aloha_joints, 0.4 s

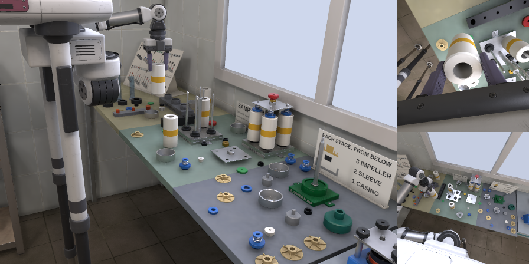R joints -100 110 72 108 65 100 84, 565 287 283, 1 0 -100, 99 -12 1, 57. Torso joints 664. Base. Camera -38 -1109 588, 47 80 -36, 87 -49 4
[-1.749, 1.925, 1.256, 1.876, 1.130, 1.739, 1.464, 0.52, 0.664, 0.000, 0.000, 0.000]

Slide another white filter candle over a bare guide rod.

[-1.489, 1.967, 1.192, 1.745, 1.097, 1.838, 1.214, 0.48, 0.665, 0.000, 0.000, 0.000]
